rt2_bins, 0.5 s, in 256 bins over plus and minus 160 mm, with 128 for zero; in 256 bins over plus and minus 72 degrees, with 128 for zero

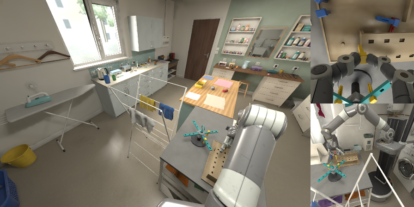R 580 -331 1003, -9 6 -99, -85 52 11, 7, tips 0 -14 175, 30 102 173, 0 16 177, -30 101 173. Base. Camera 26 169 1739, 80 12 -58, 14 -99 0

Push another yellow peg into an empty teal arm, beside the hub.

0 140 160 162 127 128 147 255 128 128 128 128 124 129 128 128 128 128 125 129 128 128 128
